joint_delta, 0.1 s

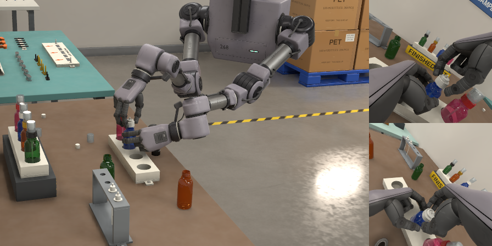R joints 48 -17 75 -26 -89 18, 676 -165 123, 0 0 -100, 96 -28 0, 36, tips 15 21 124, 23 72 125, 5 73 125, -11 40 66, -27 38 59. L joints 54 -19 40 56 -56 5, 678 -161 79, -26 -90 -34, -96 27 0, 32, tips 15 -24 124, 23 -71 125, 5 -71 125, -12 -43 56, -28 -40 51. Torso joints 388. Base. Camera 2256 665 787, -87 -35 -35, -39 92 5

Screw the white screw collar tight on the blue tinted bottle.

R502558547718474256501t500500500i500501501m500500500r500500500 L501500499500501499485t507450474i498529490m500527488r500500500l500500500 B500500500
